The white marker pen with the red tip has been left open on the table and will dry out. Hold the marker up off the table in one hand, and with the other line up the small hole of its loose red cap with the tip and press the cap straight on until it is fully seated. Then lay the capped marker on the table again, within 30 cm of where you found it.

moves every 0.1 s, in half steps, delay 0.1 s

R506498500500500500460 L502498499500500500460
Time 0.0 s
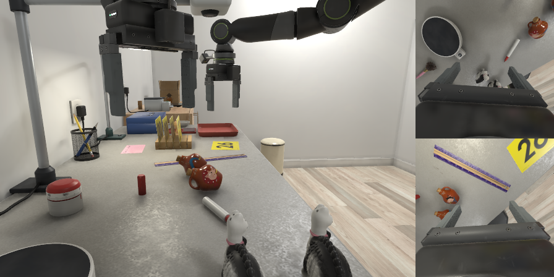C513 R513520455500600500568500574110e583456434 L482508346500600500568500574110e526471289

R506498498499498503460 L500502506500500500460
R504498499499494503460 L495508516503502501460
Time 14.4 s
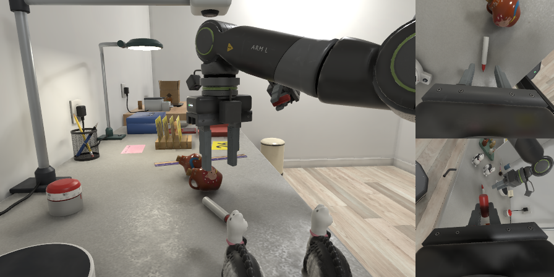C513 R546514425463545418441421483016e625492427 L505538370500600500588500548045e556497319

L502506499
L500518500
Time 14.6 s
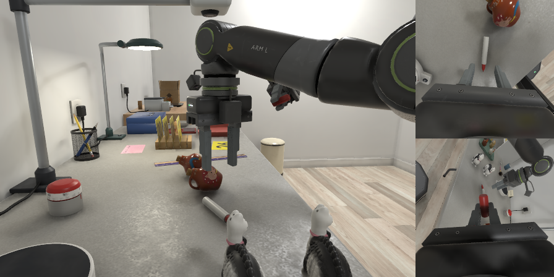C513 R546514425463545419441421483016e625492427 L505539370500600500588500548045e556497319

L500536500
L502558499502500499500
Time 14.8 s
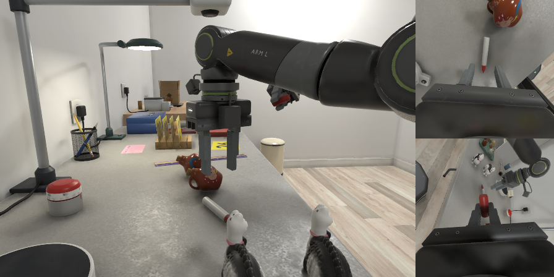C513 R546514425463545419441421483016e625492427 L505544370500600500588500548045e557497319

L502570499
L502570499
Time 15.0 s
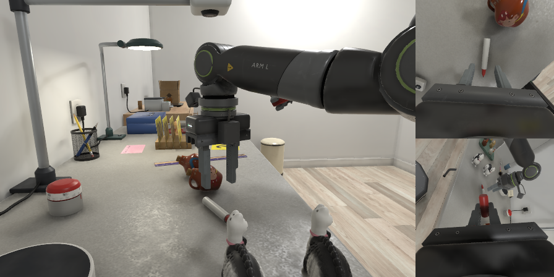C513 R546514425463545419441421483016e625492427 L505553370501600500588499548045e558497319

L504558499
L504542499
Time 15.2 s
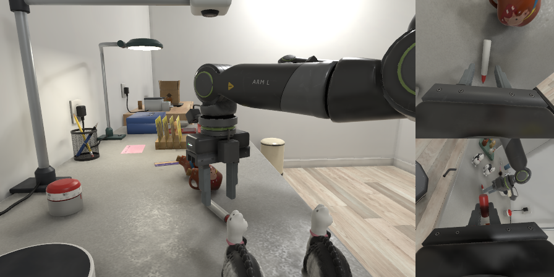C513 R546514425463545419441421483016e625492427 L505559369501600500588499548045e559497320

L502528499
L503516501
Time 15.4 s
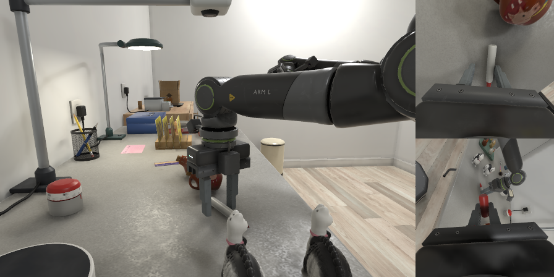C513 R546514425463545419441421483016e625492427 L505561369500600500588500548045e560498321

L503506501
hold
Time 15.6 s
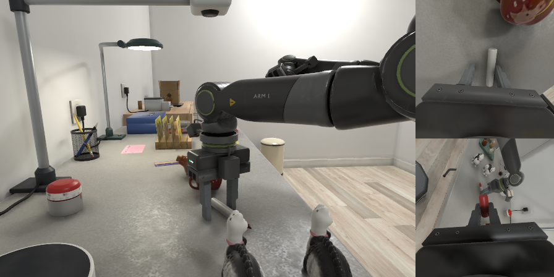C513 R546514425463545419441421483016e625492427 L505562370500600500588500548045e560498321

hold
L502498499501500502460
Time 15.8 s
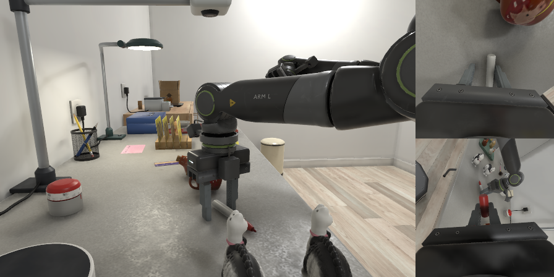C513 R546514425463545418441421483016e625492427 L505562370500600500588500548045e560498321

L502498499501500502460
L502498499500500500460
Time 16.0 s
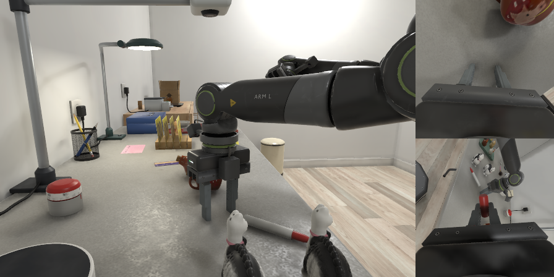C513 R546514425463545418441421483016e625492427 L505562370500600501588500548036e560498321

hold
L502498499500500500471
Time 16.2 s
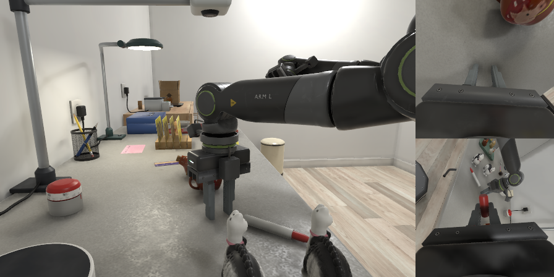C513 R546514425463545418441421483016e625492427 L505562370500600500588500548015e560498321

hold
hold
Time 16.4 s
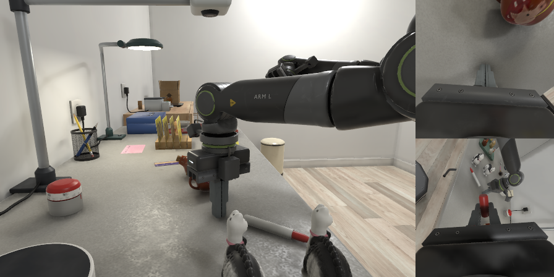C513 R546514425463545418441421483016e625492427 L505562370500600501588500548000e560498321

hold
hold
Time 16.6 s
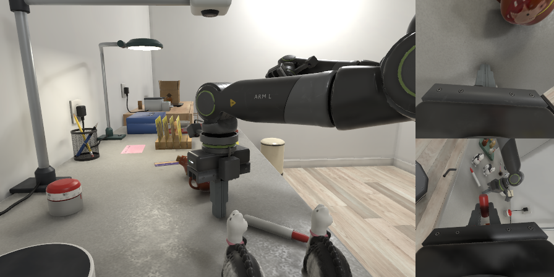C513 R546514425463545419441421483016e625492427 L505562370500600501588500548000e560498321

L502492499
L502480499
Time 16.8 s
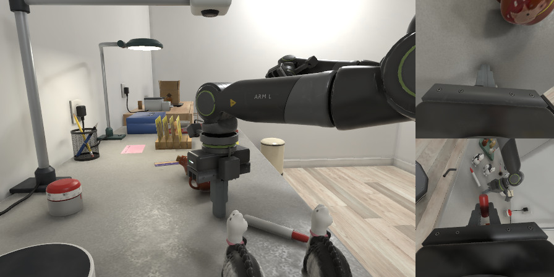C513 R546514425463545419441421483016e625492427 L505562369500600500588500548000e560498321

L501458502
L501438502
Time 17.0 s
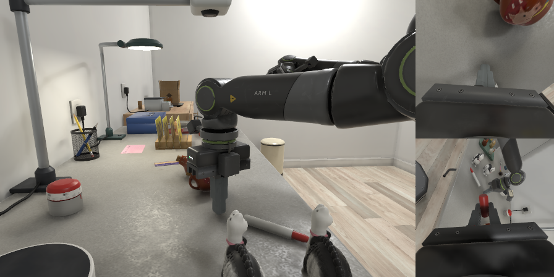C513 R546514425463545418441421483016e625492427 L505556370500600501588500548000e560498320

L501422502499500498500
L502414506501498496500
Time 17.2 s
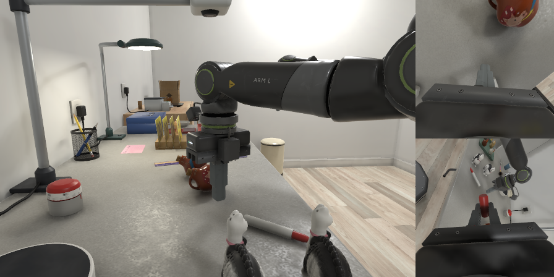C513 R546514425463545418441421483016e625492427 L505547370501600501588499548000e558497319

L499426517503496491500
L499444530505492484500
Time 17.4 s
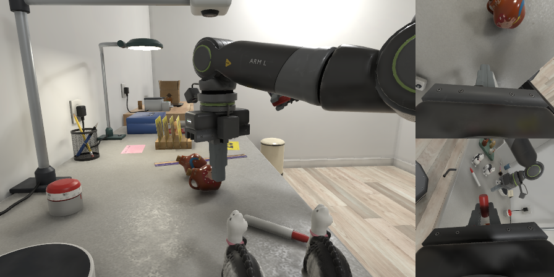C513 R546514425463545418441421483016e625492427 L505539372505600503586494550000e555496319

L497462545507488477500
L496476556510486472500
